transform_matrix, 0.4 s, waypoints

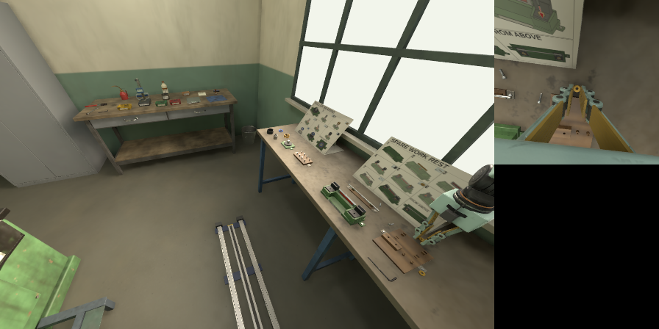R 739 -236 35, 0 0 -100, -67 -74 0, 16. Base. Camera 55 252 728, 68 38 -63, 49 -87 0
matrix: 0.742 -0.671 0.002 0.739 -0.671 -0.742 0.000 -0.236 0.001 -0.002 -1.000 0.035; gripper: 0.016
base: 0.000 0.000 0.000

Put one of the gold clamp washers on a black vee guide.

matrix: 0.792 -0.611 0.001 0.726 -0.611 -0.792 0.000 -0.121 0.000 -0.001 -1.000 0.114; gripper: 0.000
